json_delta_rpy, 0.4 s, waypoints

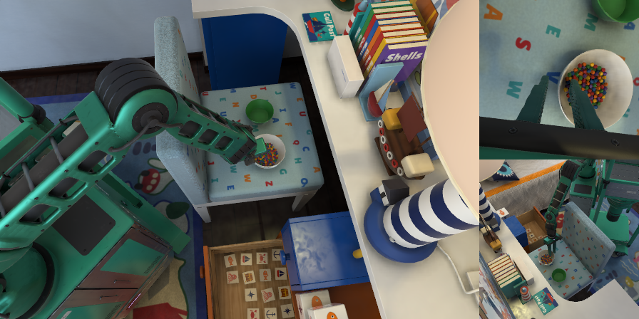R 412 621 511, -9 31 -95, 59 78 20, 36. Camera 668 239 1544, -25 31 -92, 79 62 -1

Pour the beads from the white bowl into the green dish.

{"arm": {"position": {"x": -0.4, "y": -0.2, "z": -0.2}, "rotation": {"roll": -0.2, "pitch": 0.0, "yaw": 0.0}, "grip": 0.00}}
